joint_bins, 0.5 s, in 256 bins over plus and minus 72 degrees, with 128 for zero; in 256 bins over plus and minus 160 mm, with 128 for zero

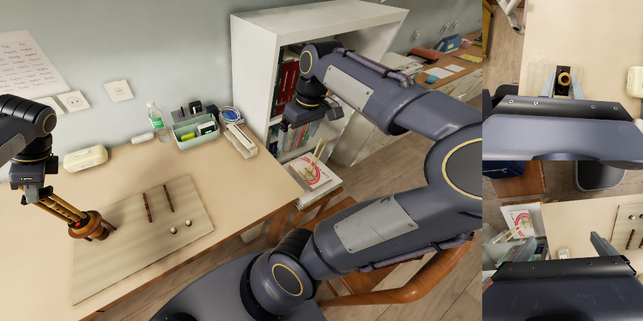R joints -14 -9 -25 95 -23 89 -11, 318 -387 1102, 0 0 -100, 0 100 0, 110. L joints 0 28 19 77 -58 96 -66, 507 304 1074, -1 53 -85, 100 2 0, 27. Torso joints 469. Base. Camera 40 -38 1479, 57 -32 -76, -49 -87 0

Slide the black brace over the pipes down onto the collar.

128 128 128 128 128 128 128 255 130 130 127 134 128 122 133 0 128 128 128 128
